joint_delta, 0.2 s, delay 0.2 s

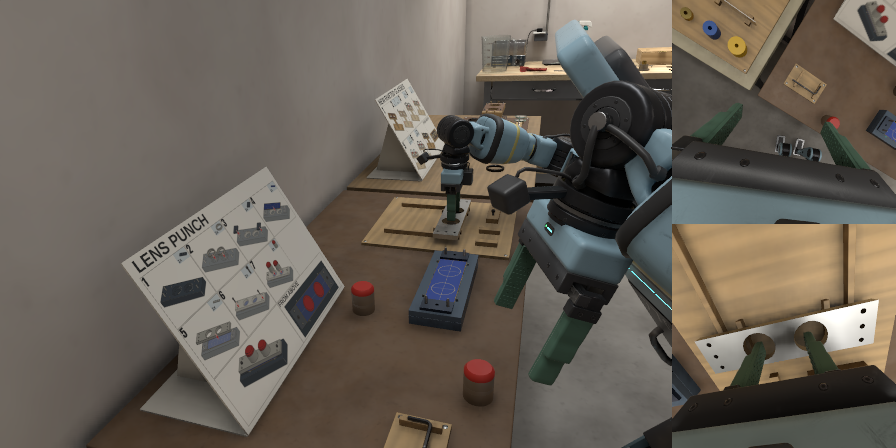R joints 147 97 -94 110 94 -108 34, 363 -545 37, 0 0 -100, -34 -94 0, 54. L joints 157 52 -75 111 107 -110 63, 449 255 246, 34 -1 -94, -1 -100 1, 110. Torso joints 286. Base. Camera 606 680 556, 5 -91 -40, -100 -2 -7

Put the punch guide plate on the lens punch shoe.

R491504494504495515499500 B500500500
